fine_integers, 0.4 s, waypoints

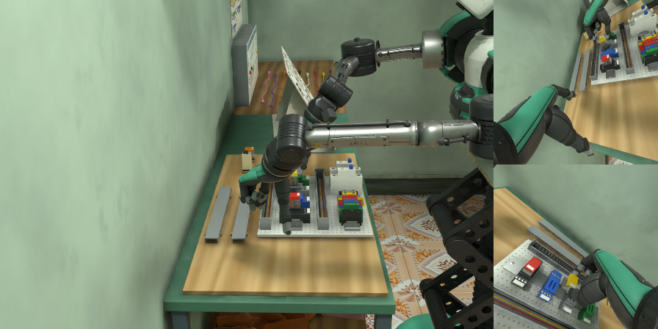R 527 72 114, 0 -1 -100, 100 0 0, 12, tips 15 28 124, 17 64 125, 7 45 63, -10 42 57, -22 41 51. L 561 379 150, 1 -1 -100, -54 84 -1, 96, tips 15 12 123, 24 -104 125, 6 -106 125, -10 -40 66, -21 -39 60. Base. Camera 501 1376 664, 10 -92 -38, -100 -8 -5
52683,7164,11394,22081,22182,-85,1159,1540,2765,12398,1739,6369,12543,682,4480,6264,-1032,4169,5660,-2174,4138,5132,56148,37863,14992,-8806,30137,-188,9600,1523,1182,12313,2366,-10444,12476,608,-10648,12515,-1008,-4033,6601,-2104,-3936,5975,0,0,0

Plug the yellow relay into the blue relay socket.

52094,9648,10616,22042,22237,-41,0,1802,4772,11796,1916,4333,11805,682,4482,6254,-1058,4175,5659,-2104,4054,5192,56162,37807,15033,-8806,30135,-192,9600,1527,1206,12332,2353,-10583,12440,615,-10668,12512,-1018,-4017,6530,-2072,-3939,5976,1,0,1
